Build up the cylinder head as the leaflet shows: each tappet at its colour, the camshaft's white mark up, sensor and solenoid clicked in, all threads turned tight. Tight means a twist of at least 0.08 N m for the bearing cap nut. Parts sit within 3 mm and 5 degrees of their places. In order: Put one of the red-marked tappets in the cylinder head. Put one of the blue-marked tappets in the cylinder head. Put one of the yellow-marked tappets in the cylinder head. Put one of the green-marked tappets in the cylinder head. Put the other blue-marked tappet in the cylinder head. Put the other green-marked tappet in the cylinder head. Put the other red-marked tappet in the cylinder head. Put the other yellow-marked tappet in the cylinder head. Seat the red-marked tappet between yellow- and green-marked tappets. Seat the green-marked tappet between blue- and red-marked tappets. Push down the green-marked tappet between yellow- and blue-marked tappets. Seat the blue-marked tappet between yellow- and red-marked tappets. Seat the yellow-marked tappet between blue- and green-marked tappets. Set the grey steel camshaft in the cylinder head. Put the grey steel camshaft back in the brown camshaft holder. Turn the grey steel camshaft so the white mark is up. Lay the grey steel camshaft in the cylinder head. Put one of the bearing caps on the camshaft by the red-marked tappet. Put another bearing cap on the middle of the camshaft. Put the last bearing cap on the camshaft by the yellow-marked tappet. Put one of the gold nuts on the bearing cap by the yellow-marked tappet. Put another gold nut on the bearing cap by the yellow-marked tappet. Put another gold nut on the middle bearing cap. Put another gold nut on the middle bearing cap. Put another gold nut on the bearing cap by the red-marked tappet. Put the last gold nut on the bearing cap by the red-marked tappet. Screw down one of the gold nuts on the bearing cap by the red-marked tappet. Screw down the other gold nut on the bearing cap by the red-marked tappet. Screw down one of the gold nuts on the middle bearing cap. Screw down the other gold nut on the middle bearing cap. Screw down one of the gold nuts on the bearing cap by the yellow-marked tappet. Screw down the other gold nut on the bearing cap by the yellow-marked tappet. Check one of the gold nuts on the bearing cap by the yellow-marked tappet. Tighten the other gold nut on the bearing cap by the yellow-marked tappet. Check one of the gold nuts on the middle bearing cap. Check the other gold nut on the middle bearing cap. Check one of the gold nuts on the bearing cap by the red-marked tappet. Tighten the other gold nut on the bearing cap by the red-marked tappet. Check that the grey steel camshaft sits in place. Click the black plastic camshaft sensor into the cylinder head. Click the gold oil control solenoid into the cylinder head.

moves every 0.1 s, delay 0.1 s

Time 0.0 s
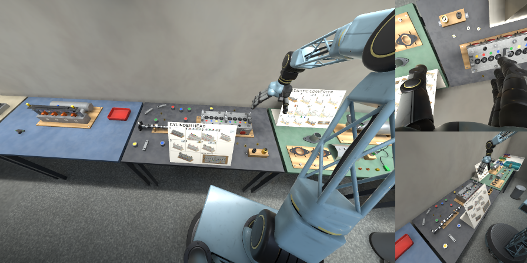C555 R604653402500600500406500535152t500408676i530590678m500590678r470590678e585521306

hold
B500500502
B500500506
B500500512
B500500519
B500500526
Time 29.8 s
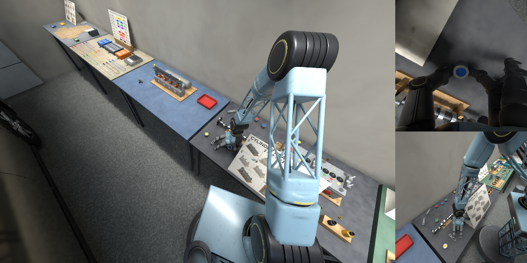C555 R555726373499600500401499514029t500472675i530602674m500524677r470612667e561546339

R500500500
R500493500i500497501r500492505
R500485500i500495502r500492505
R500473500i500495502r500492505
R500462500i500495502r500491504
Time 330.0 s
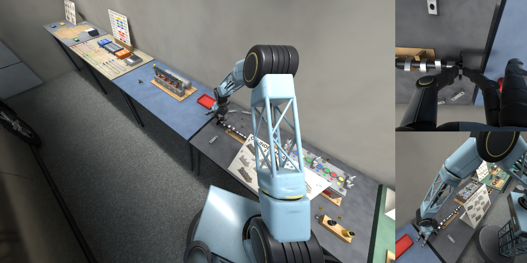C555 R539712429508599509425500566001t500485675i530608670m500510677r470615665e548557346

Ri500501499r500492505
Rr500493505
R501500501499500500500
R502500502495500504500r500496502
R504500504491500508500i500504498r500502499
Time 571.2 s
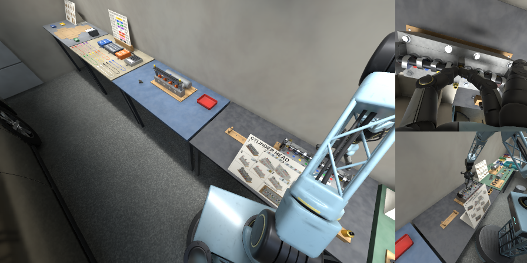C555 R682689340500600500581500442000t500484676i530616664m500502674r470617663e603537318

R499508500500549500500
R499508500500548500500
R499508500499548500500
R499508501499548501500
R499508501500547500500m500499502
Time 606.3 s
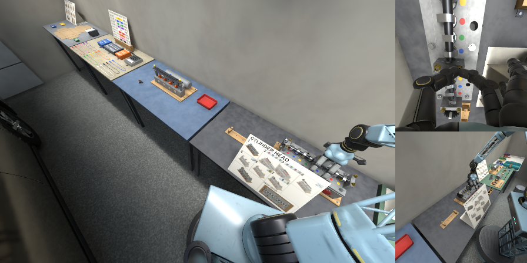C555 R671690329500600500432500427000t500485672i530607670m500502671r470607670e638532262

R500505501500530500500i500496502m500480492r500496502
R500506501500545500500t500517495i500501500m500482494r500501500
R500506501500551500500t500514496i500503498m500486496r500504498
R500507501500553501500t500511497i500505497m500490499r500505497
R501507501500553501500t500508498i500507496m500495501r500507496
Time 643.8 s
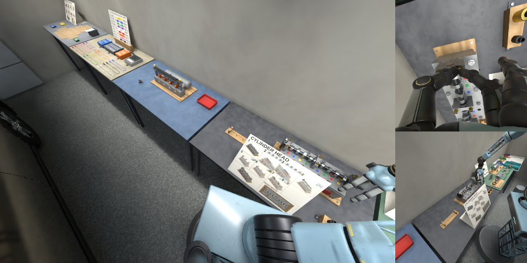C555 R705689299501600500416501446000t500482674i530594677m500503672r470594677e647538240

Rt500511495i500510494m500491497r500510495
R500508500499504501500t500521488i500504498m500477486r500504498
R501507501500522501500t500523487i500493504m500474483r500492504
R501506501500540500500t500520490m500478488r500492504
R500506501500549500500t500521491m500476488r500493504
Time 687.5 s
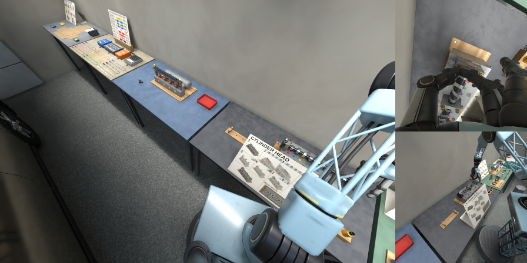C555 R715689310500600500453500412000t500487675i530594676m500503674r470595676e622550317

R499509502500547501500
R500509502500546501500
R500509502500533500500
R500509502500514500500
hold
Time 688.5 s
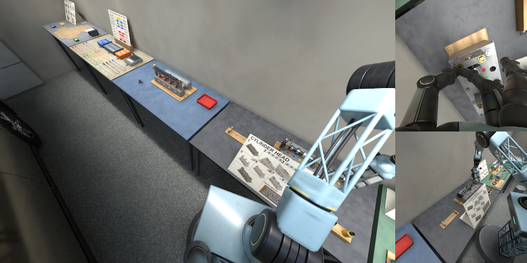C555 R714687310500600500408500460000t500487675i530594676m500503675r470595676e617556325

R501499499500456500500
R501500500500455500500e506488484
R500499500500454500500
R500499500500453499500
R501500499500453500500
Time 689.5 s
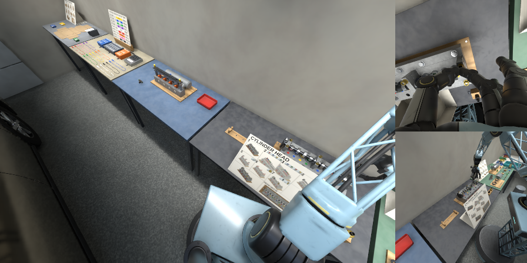C555 R715687310500600499555500416000t500486676i530586679m500503675r470586679e626543306

R500500500500452500500t500501499i500505499m500503501r500505499
R501500500500451500500t500501499i500516494m500503501r500516494
R500500500500451500500i500521491r500520492
R500500501500451501500i500517492r500517492
R500500500500450501500t500511495i500513493m500485492r500513493
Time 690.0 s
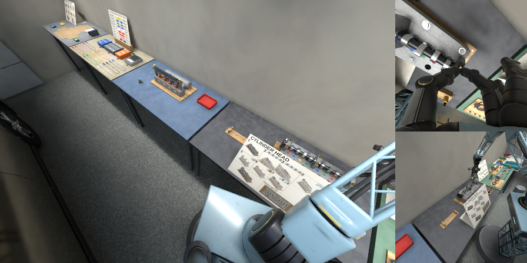C555 R715687310500600499600500494000t500485675i530599674m500506676r470599674e631539294

R500501500500450500500t500521489i500506497m500470481r500505497
R500501500501451500500t500525486i500495503m500466476r500495503
R499500500500451500500t500518490i500492505m500474484r500492505
R499500500500451500500t500511494i500492505m500483490r500492505
R499500501500451500500t500505497i500491504m500491495r500491504
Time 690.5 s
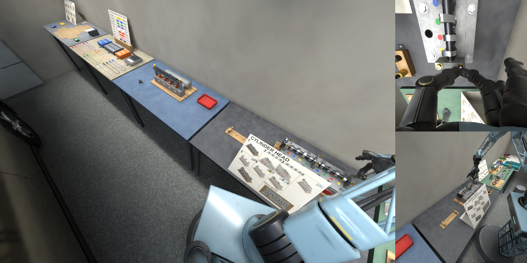C555 R715687311500600500563500578000t500487673i530601674m500504675r470601674e636537282

R500500500500450500500t500499500i500491504m500499500r500491504
R500500500500450500500t500496501i500496502m500505502r500496502
R499500499500451500500i500503498r500503498
R499500499500451500500i500510495r500510495
R500500500500451500500t500510496i500513493m500485493r500513493
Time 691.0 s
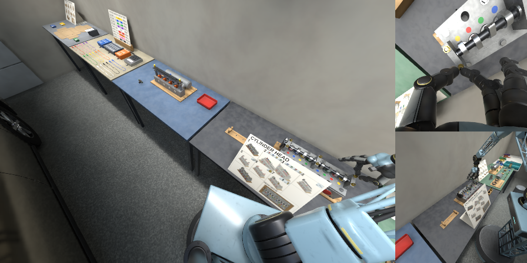C555 R714687310500600500474500597002t500484674i530595676m500508676r470595676e641537270

R500501500500451501500t500522489i500509495m500469481r500509495
R499501499500450501500t500526486i500499500m500465475r500499500
R499501499500450500500t500518490i500491504m500474483r500491504
R500500499500451500500t500512494m500482490
R500500500500451500500t500506497i500491504m500490495r500491504
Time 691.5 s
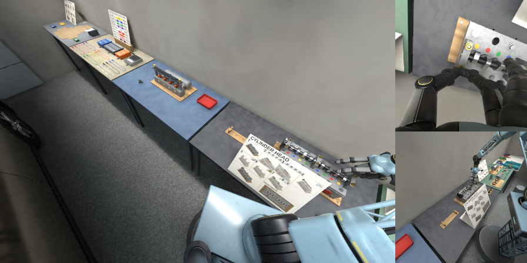C555 R714687310500600500406500535000t500487672i530599674m500504674r470599674e646540258

R500501499500451500500t500499500i500491504m500499500r500491504
R500501499500451500500t500495502i500492503m500505503r500492503
R500500500500453500500t500496501i500503499r500503499
R500500500500467500500t500499500i500512495m500502501r500512495
R500501500t500512495i500516493m500482490r500516493
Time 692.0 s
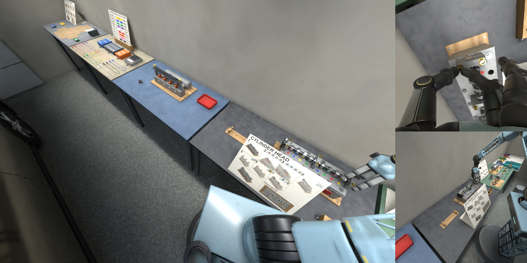C555 R714688310500600500414500449002t500483674i530593677m500508677r470593677e652544247

R499503501501498500500t500524488i500509496m500466478r500509495
R499505500t500525487i500499500m500466476r500499500
R500507499t500517491i500491504m500474484r500491504
R500508499t500511494i500491504m500482490r500491504
R500508500t500505498i500491504m500491496r500491504
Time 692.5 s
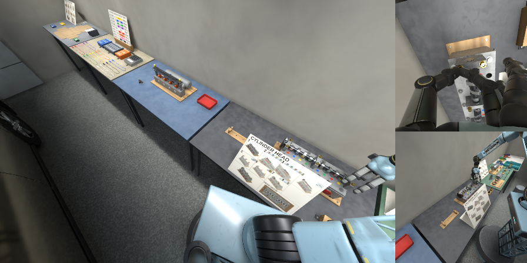C555 R715689310500600500417500444000t500487672i530598675m500504674r470598674e653546245

R501508500t500499500i500491504m500500501r500491504
Rt500495502i500491503m500506504r500493503
Ri500504498m500506504r500504499
Ri500513494r500513495
Rt500502500i500517492m500503503r500516492
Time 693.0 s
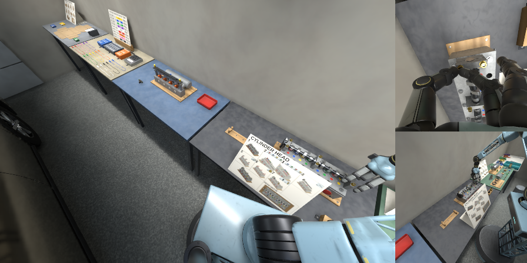C555 R715689310500600500417500444000t500482674i530591677m500504673r470592677e653546245

Rt500513494i500513493m500487494r500512493
Rt500523487i500505498m500474483r500505497
R501507500500503500500t500520489i500493504m500476485r500491504
R501506500500520500500i500492504m500476487r500492504
R500505500500539500500t500521491i500494503m500474487r500493503
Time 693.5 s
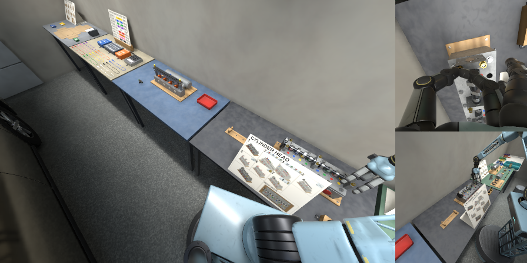C555 R714689310500600500414500448000t500486672i530601673m500502671r470601673e653546245

R500505501500548500500t500522490i500498501m500472486r500499501
R501505501500550501500t500524490m500471485
R501506501500551501500t500525489i500499501m500469483r500499501
R501506500499551500500t500526488i500499501m500468482
R500506500499551500500t500525488i500498501m500469483
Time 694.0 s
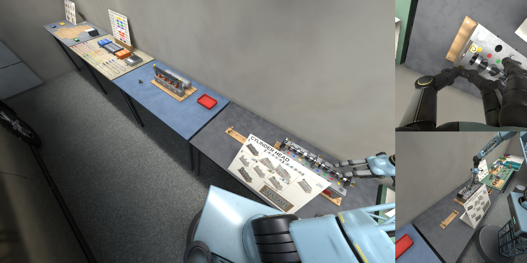C555 R715689311500600500406500535000t500486674i530598675m500502672r470597675e649542256

R500507500500551500500t500523490i500499500m500473486
R500507500500550500500t500520492i500502499m500477490r500502499
R500507500500550501500t500517494i500505497m500482493r500505498
R500507500500551501500t500513496i500508496m500487496r500507496
R500508500500552500500t500510497i500509495m500492499r500508495
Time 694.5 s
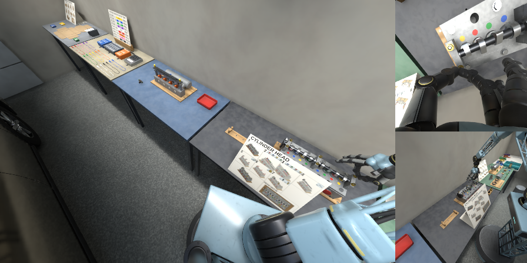C555 R715689311500600500473500596000t500485675i530600674m500502673r470600674e643539268

R500508500500552500500t500509498i500509495m500495500r500509495
R501508500500552500500t500510497i500507495m500494500r500508495
R501508500500553500500t500511496i500505497m500493499r500506497
R501508500500553500500t500512496m500492498r500503498
R500508499500552500500t500513495i500502499m500491497
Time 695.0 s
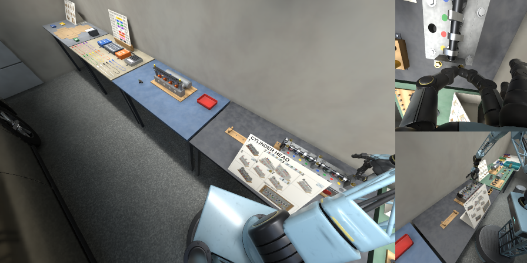C555 R715689311500600500565500576000t500484676i530611667m500501674r470613667e638538281

R500508499500551500500r500501499
R500508499500551500500t500509497m500497500r500501499
R500508499500551500500t500508497i500502498m500498501r500502498
R500508499500551500500i500503498r500503498
R500508500500551500500i500504497r500503498
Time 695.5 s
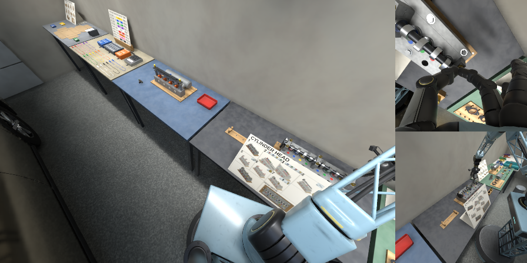C555 R715689310500600501600500491000t500484676i530613666m500501674r470614666e633540292

R499508500499551500500
R499508500499550501500r500501499
R499509500500550501500
R499509500500550500500
R499508500500549500500
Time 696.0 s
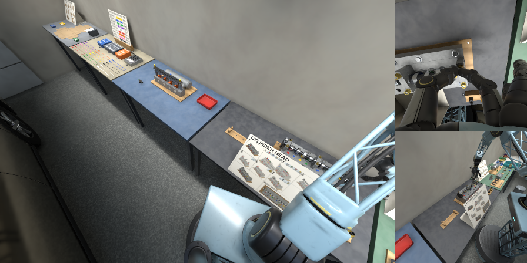C555 R715689310500600501552501414000t500484676i530616663m500501674r470616664e628544305

R499509500499549500500
R499509500499549500500
R499508501500548501500
R499508501500547501500i500501500
R499509501499547501500e492520525
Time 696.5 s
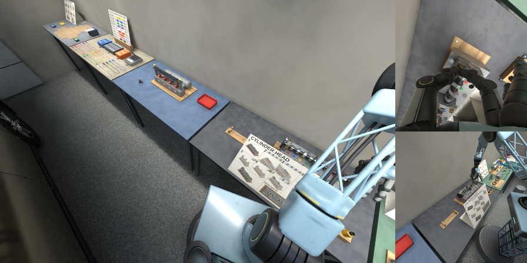C555 R715689310500600501464501407000t500484676i530617663m500502674r470617663e623549316

R499509501499547500500e492521525
R499509501500547500500i500502498e493519522
R500509501500543501500
R500508501500527501500
hold
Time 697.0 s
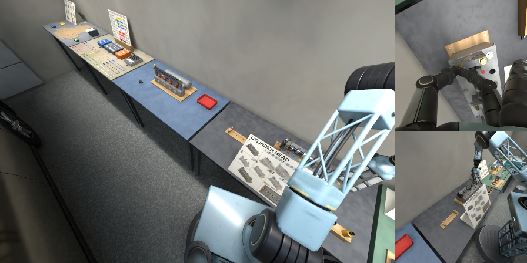C555 R715689310500600500408500462000t500484676i530617664m500502674r470617663e619557326

R500508500499502500500
hold
hold
R500501500
R500494500500497501500
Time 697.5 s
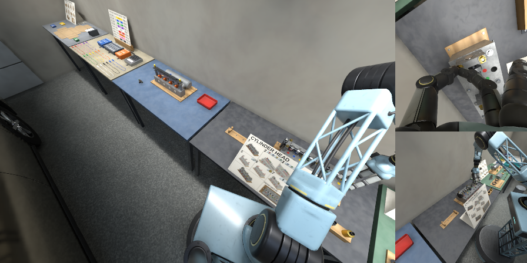C555 R715689310500600500406500466000t500484676i530616664m500502674r470617663e618558328

R499494500500481500500t500509497
R500496499500464500500t500509497i500504497m500494498
R500499499500456500500t500509497i500503497m500493497r500499501
R501500500500463500500t500510496m500491496r500498502
R500500500500481500500t500511496i500501499m500490496r500497502
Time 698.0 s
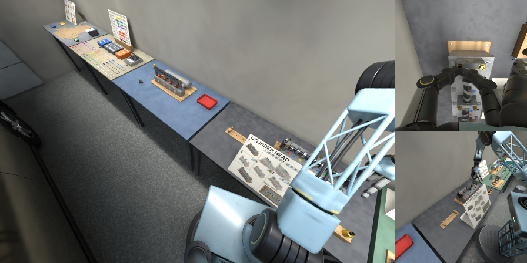C555 R714687310500600500436500423000t500485677i530617664m500503676r470616664e619553322

Rt500511495m500489495r500497502
Ri500502498r500496502
R500500500500500500500t500504498i500497502m500499500r500492505
R500500500500494500500t500503498i500499501m500500501r500492505
R500500500500487500500i500503498m500500501r500496503
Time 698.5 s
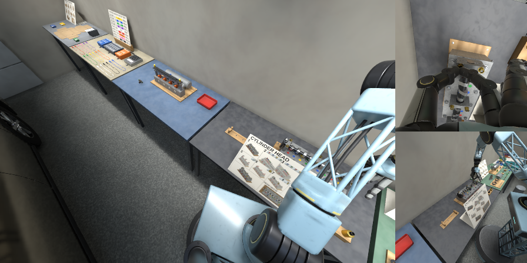C555 R714687310500600500445500416000t500485676i530610669m500504677r470609669e620551320

R500500500500484500500i500506496m500499499r500501500
R500500500500483500500m500499499r500503498
R500500500500482500500i500503498
R500500500500482500500r500502499
R500500500500482500500
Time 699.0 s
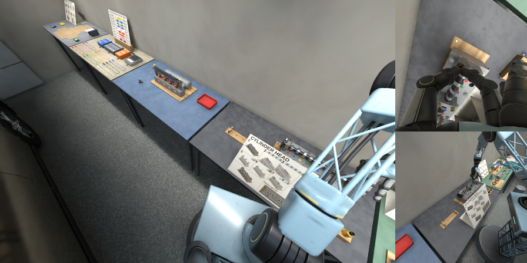C555 R714687310500600500474500403000t500485676i530615666m500506677r470609669e621549316

R501500500500483500500
R500500500501483500500i500501499
R500500500501482500500
R500499499500473500500r500500499
R501500500500462500500i500498501
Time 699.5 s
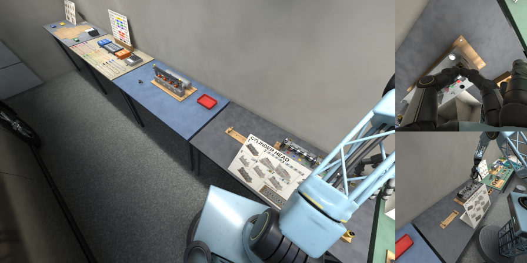C555 R715687310500600500510500400000t500485676i530616664m500506677r470610668e623546312

R501500500500455500500i500497502
R500500500500452500500i500497502r500501500
R500500500500452499500i500496502
R500500500500452500500
R500499500500451500500i500498501
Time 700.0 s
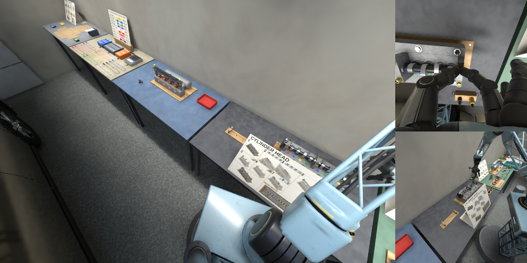C555 R715688310500600500582500443000t500486676i530611667m500506677r470611668e628542301

R500500500500451500500
R499500500500451500500
R500500500500451500500
R500500500500450500500
R500500500500450500500
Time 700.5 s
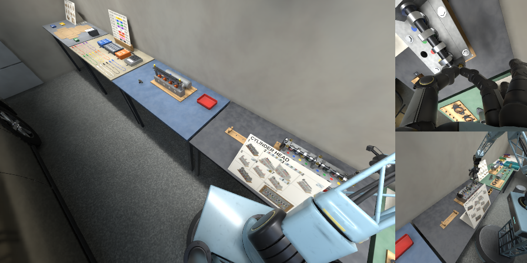C555 R715688310500600500594500533000t500486676i530610668m500506677r470611668e633538290

R500500500500451500500
R499500500500451500500
R499500500500451500500
R500500500500451500500
R500500500500450500500
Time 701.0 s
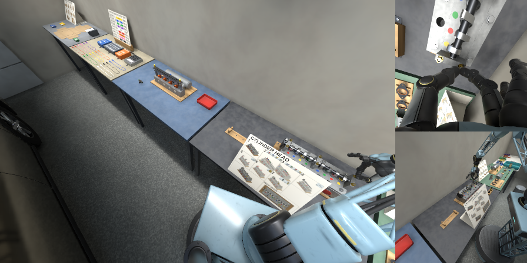C555 R715688311500600500528500596000t500486676i530610668m500506677r470611668e638537278

R500500500500450501500
R499500500500451500500
R499501500500451500500
R499501499500451500500
R500501499500451500500
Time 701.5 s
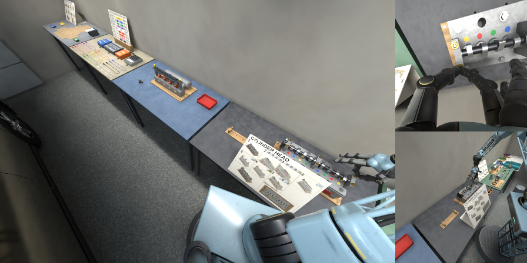C555 R714688311500600500439500579000t500486676i530610668m500506677r470611668e643538266

R500500499500451500500
R500500500500450500500
R499500500500450500500
R499501499500451500500
R500500499500452500500
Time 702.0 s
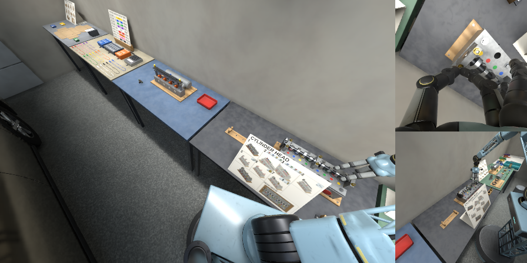C555 R714688310500600500400500496000t500486676i530610668m500506677r470611668e649541254

R501500499500454500500
R500501499500469500500
R500501500500488500500
R499503501
R499506501
